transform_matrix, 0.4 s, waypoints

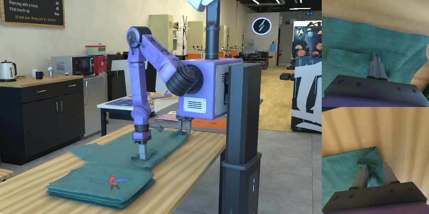R 341 -283 833, 1 0 -100, -98 -17 -1, 42. L 290 200 822, -5 -1 -100, -18 98 0, 0. Base. Camera -634 1476 1346, 54 -82 -18, -84 -54 0
right matrix: 0.175 -0.985 0.007 0.341 -0.985 -0.175 0.004 -0.283 -0.003 -0.007 -1.000 0.833; gripper: 0.042
left matrix: -0.983 -0.176 -0.046 0.290 -0.176 0.984 -0.006 0.200 0.046 0.002 -0.999 0.822; gripper: 0.000
base: 0.000 0.000 0.000

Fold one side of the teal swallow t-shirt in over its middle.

right matrix: 0.175 -0.978 0.116 0.341 -0.985 -0.173 0.024 -0.285 -0.003 -0.118 -0.993 0.830
left matrix: -0.983 -0.176 -0.046 0.290 -0.176 0.984 -0.006 0.200 0.047 0.002 -0.999 0.821; gripper: 0.003
base: 0.000 0.000 0.001
